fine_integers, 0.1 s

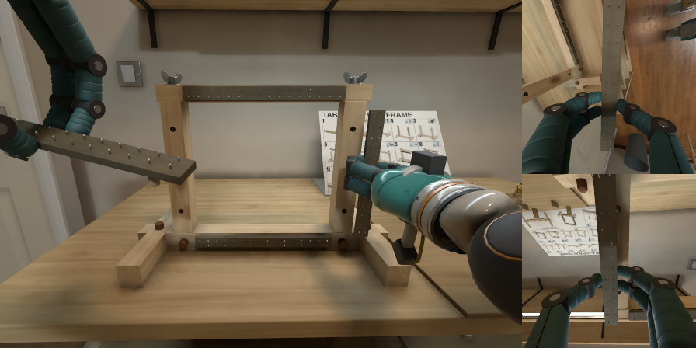R 547 -173 179, 100 -2 1, 2 100 0, 17, tips 0 -17 145, 12 17 146, -12 17 146. L 377 165 253, 34 9 -94, -91 27 -31, 17, tips 0 18 145, 12 -16 146, -12 -16 147. Base. Head 0 15. Camera 201 0 265, 96 0 -27, 0 -100 0
54696,-17302,17942,154,15572,-197,1699,0,-1677,14490,1151,1744,14593,-1151,1720,14640,37711,16504,25253,-17087,22177,-1935,1697,0,1768,14520,1151,-1648,14597,-1152,-1630,14676,0,0,0,-4,2685

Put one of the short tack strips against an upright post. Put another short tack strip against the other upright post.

55697,-17289,17911,128,15590,-169,206,0,-519,14017,1152,800,14265,-1151,689,14310,41815,16051,24031,-13492,21737,-2502,236,0,531,14048,1152,-685,14229,-1152,-600,14294,-6,0,0,-15,2692
